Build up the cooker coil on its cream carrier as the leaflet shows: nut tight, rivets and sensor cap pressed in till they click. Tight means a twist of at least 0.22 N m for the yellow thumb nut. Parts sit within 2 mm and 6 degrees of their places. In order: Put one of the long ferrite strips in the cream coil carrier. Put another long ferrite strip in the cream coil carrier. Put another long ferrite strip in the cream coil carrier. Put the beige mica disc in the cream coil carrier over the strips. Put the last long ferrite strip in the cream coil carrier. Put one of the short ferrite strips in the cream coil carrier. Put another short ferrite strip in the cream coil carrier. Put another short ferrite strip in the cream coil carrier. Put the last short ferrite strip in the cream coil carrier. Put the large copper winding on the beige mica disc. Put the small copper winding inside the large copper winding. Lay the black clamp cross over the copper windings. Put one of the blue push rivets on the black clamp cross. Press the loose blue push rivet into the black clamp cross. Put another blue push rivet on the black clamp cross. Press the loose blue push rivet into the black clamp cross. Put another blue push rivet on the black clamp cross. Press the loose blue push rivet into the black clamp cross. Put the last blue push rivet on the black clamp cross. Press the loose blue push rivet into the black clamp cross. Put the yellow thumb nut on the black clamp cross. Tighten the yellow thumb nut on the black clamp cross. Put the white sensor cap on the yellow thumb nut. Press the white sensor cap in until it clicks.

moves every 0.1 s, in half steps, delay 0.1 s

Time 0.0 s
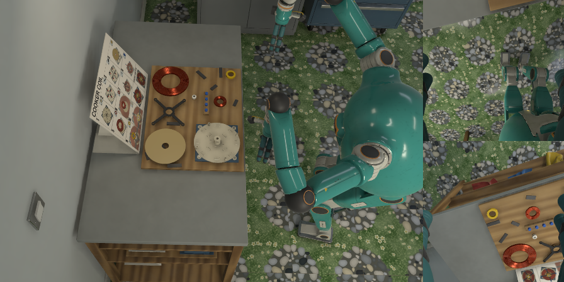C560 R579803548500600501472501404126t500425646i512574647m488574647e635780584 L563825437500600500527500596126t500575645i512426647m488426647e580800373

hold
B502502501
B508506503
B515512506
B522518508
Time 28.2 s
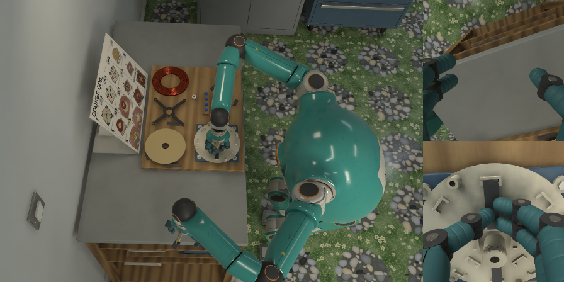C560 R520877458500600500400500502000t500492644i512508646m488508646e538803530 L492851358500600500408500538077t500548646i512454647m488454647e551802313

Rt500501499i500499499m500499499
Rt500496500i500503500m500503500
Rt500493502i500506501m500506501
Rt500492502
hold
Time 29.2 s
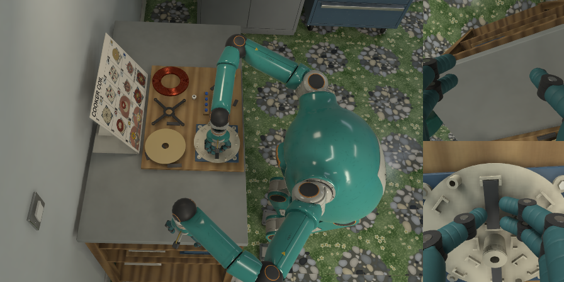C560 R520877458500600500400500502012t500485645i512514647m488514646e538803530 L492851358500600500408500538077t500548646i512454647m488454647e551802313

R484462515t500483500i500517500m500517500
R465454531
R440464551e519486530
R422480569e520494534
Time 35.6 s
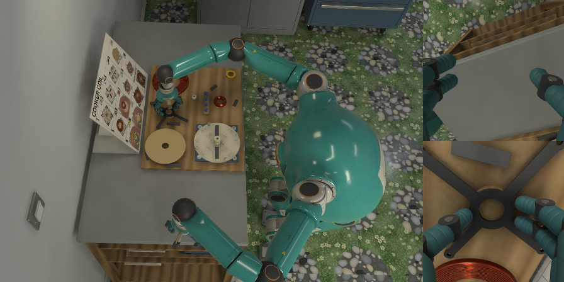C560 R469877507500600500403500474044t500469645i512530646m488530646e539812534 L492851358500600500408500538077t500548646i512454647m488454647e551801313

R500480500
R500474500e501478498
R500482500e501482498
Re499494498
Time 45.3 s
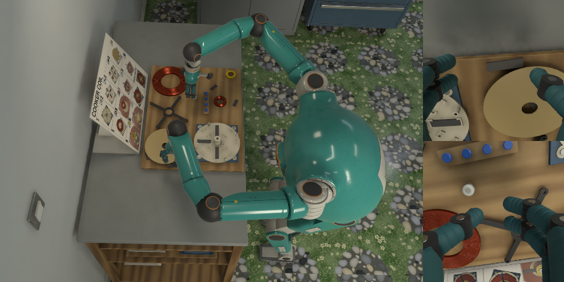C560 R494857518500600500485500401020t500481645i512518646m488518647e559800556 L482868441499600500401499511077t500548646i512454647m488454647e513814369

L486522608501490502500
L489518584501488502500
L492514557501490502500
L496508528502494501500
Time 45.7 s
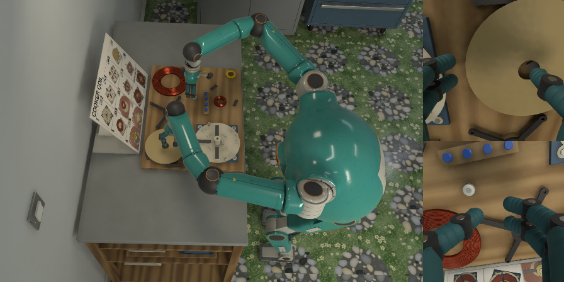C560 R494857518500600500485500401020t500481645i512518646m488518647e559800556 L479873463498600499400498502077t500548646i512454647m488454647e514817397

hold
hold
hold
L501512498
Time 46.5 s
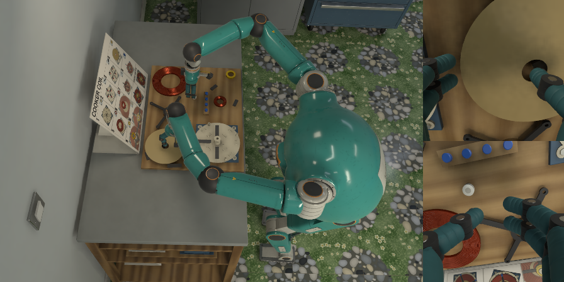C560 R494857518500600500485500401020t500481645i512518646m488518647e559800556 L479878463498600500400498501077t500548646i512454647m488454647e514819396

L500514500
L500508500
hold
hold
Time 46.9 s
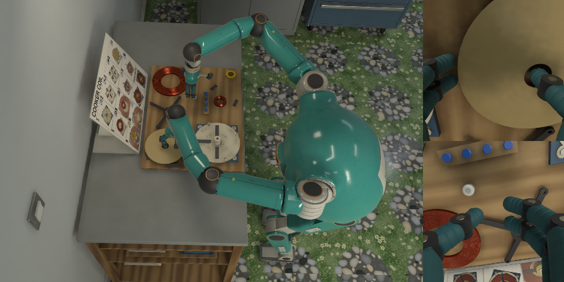C560 R494857518500600500485500401020t500481645i512518646m488518647e559800556 L479880463498600500400498501077t500548646i512454647m488454647e514820396

L500502500t500497500i500504500m500504500
Lt500489500i500512500m500512500
hold
Lt500490500i500511500m500511500
Lt500499500i500501500m500500499
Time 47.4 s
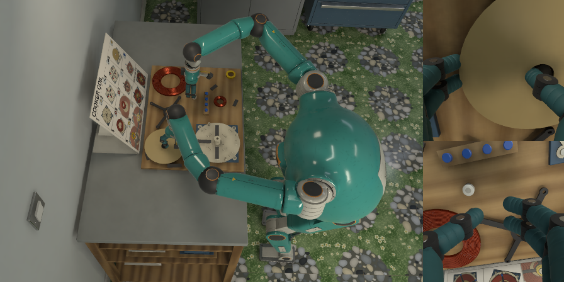C560 R494857518500600500485500401020t500481645i512518646m488518647e559800556 L479880463498600500400498501063t500542646i512462647m488462647e514821396

Lt500496499i500502499m500502499
Lt500493499i500503499m500503499
hold
Lt500492500i500505500m500506500
Li500506500
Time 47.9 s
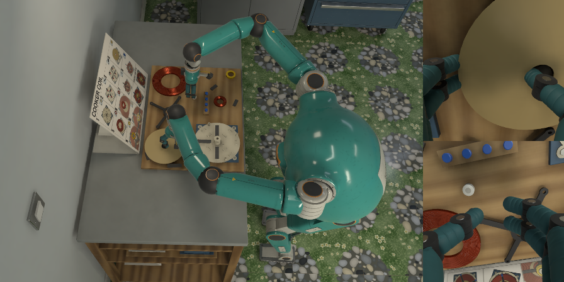C560 R494857518500600500485500401020t500481645i512518646m488518647e559800556 L479881463498600500400498501062t500540645i512462646m488462646e514821396

L500500500499502502500m500506500
L500494500500502515500t500493499i500506500m500506500
L500488500500500529500
L502486499500498535500t500493499i500506499m500506499
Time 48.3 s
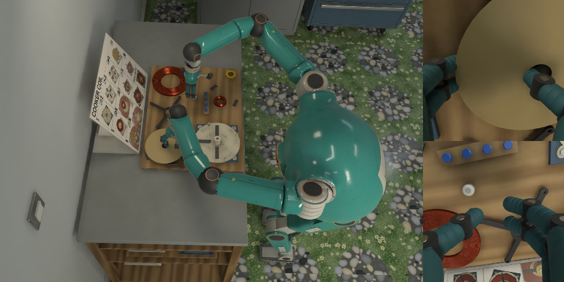C560 R494857518500600500485500401020t500481645i512518646m488518647e559800556 L479880463493600500400493502056t500538646i512465647m488464647e514820395

L504484499500500535500t500494499i500506499m500506499
L504484499500500535500t500494499i500506499m500506499
L502486499501500533500t500502501i500498501m500498501
L502492501502500520500i500496501
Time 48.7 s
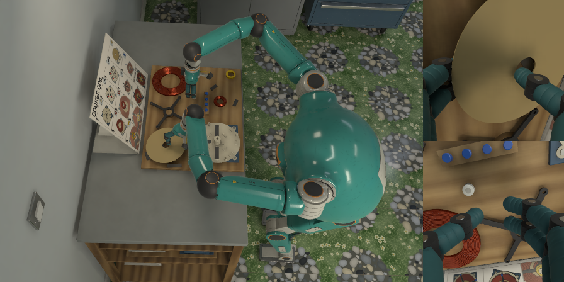C560 R494857518500600500485500401020t500481645i512518646m488518647e559800556 L479877463466594500406466501041t500530644i512471646m488471646e513816390

Lt500504501
hold
hold
L509498502501500510500t500495500i500505500m500505500
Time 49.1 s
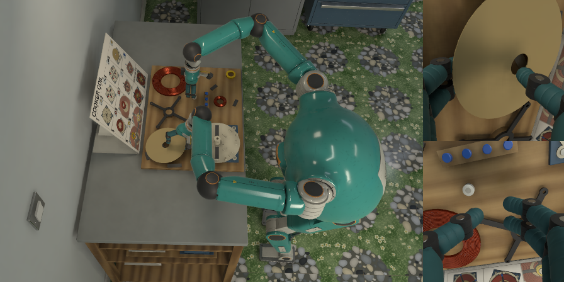C560 R494857518500600500485500401020t500481645i512518646m488518647e559800556 L479875463457590501410457501048t500533646i512468647m488468647e513815389

L515494502500502523500
L515494500500502527500t500495500i500505500m500505500
L513496500500500527500t500495500i500505500m500506500
L513498500501500525500t500495500i500505500m500506500
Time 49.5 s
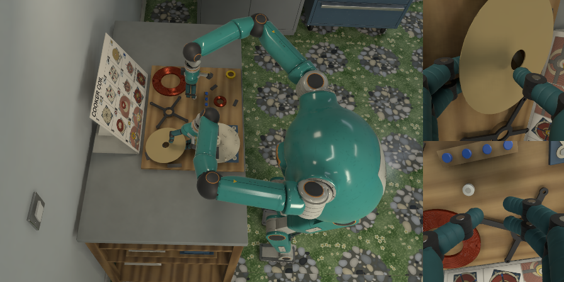C560 R495857518500600500485500401020t500481645i512518646m488518647e559800556 L481874463445584501416445502040t500529646i512472647m488472647e513814389

L513500500501500525500t500495500i500505500m500506500
L512500499500500527500t500495500i500505500m500506500
L510500499499500525500t500495500i500505500m500506500
L508500500501500516500t500495500i500505500m500506500
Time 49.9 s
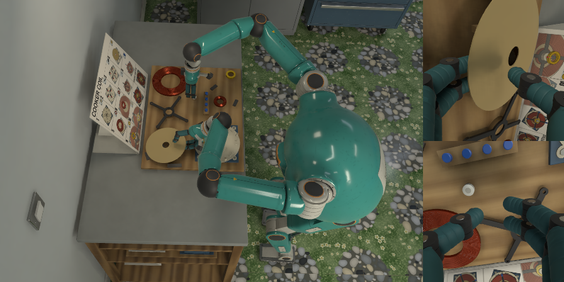C560 R494857518500600500485500401020t500481645i512518646m488518647e559800556 L483874463429571502429429501029t500523646i512477647m488478647e513814391

L506502500t500495500i500505500m500506500
Lt500495500i500505500m500506500
L504502499t500495500i500505500m500506499
Lt500495500i500505500m500507499
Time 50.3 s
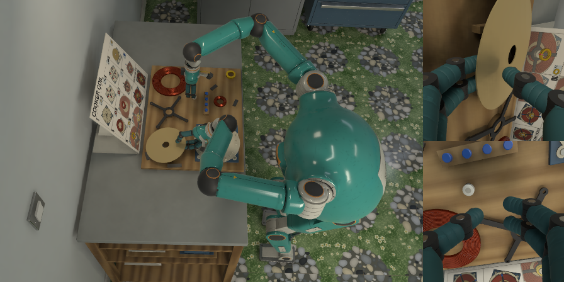C560 R494857518500600500485500401020t500481645i512518646m488518647e559800556 L485874463424565502435424501017t500517646i512483647m488484647e513815392

L504502501t500495500i500506500m500506499
L504502501t500495500i500506500m500506500
L504500501t500495500i500506500m500505500
L504500501t500495500i500506500m500505500
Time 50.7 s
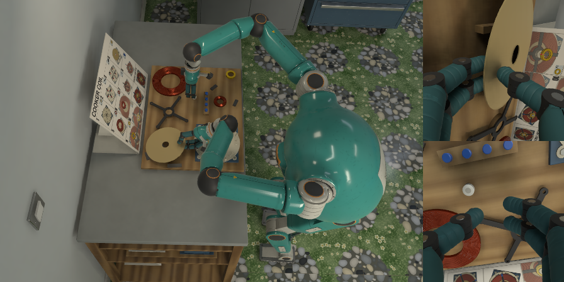C560 R494857518500600500485500401020t500481645i512518646m488518647e559800556 L486874463425566502434424501005t500512646i512489647m488490647e513815392

Lt500497500i500505500m500501500
L502498499t500495498i500504498m500504498
L502496499t500491495i500507496m500508496
Lt500487493i500509495m500511495
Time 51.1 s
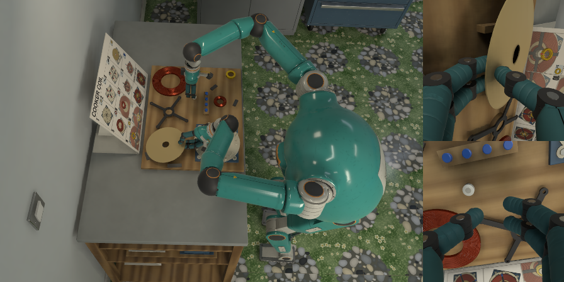C560 R494857518500600500485500401020t500481645i512518646m488518647e559800556 L486874463425566502434425501000t500510646i512492648m488492647e513815392

hold
Lt500488494i500510496m500511495
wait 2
L496476499
L492452500e501466498
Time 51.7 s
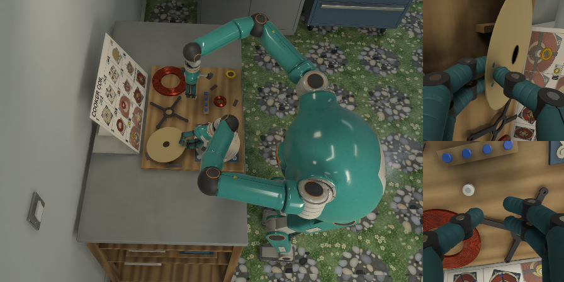C560 R494857518500600500485500401020t500481645i512518646m488518647e559800556 L486874463424565502435424501000t500508645i512493647m488493647e513815392

L487442500e503458495
L484444501
L475442501
L471444500
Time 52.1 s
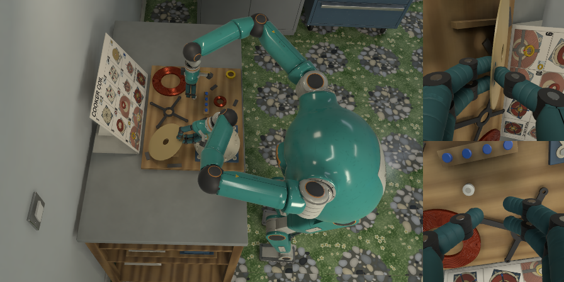C560 R494857518500600500485500401020t500481645i512518646m488518647e559800556 L484862463425566502434424501000t500508645i512494646m488494646e514808391

L471438500
L477436498500502500500
L492450486500514500500
L505466474500528500500t500487494i500508496m500508497
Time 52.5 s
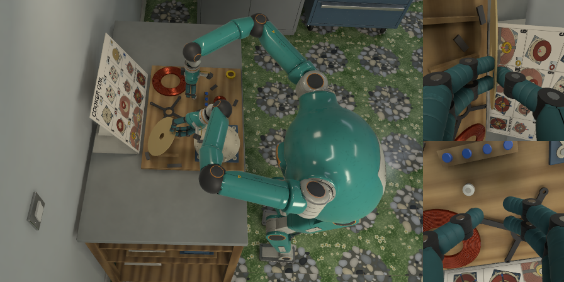C560 R494857518500600500485500401020t500481645i512518646m488518647e559800556 L478849463425566502434425501000t500508645i512494646m488495646e514801388

L513480459501536502500
L516486449501538502500e512490399
L520492446500536500500e519490392
L520494446500536500500
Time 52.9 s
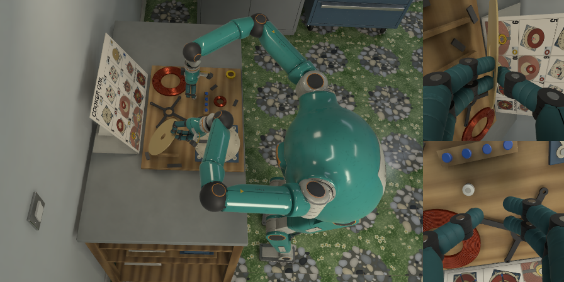C560 R494857518500600500485500401020t500481645i512518646m488518647e559800556 L480843455427565521437424518000t500508645i512494646m488494646e515798369

L520496446500536500500
L517498445500536500500
L517500445500536500500
L518500447500536500500
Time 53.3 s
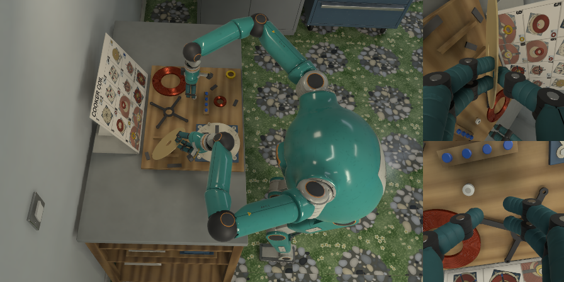C560 R494857518500600500485500401020t500481645i512518646m488518647e559800556 L484842444435565540444424534000t500508645i512494646m488494646e522798346

L520500446499536498500
L518500447499538498500e566492420
L518500447502538499500e568490432
L518498447502536499500
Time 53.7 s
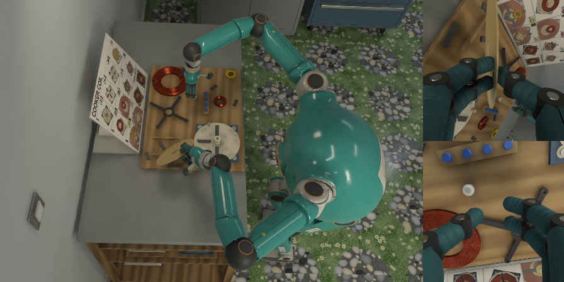C560 R494857518500600500485500401020t500481645i512518646m488518647e559800556 L489842432449566556456425549000t500508645i512494646m488494646e535798327

L516500447500536500500
R499502496 L514500448500538500500
R491498476 L516500447500538500500
R481492449500502500500 L516500449501536502500
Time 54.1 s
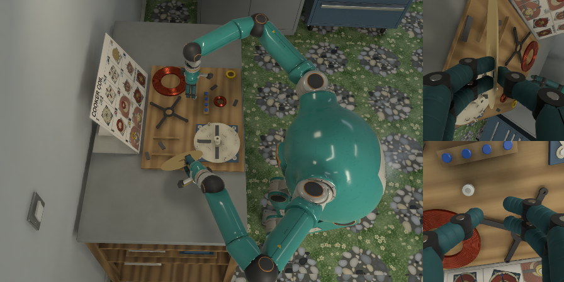C560 R494857518500600500485500401020t500481645i512518646m488518647e559800556 L493842420467565568470424558000t500508645i512494646m488494646e548798315

R474488424500504500500 L516500447501538502500
R467488410 L518500447500538500500
R466488404500502500500e444494431 L518500449502538499500t500487493i500507497
R466486404500502500500e447492426 L517502451502538499500
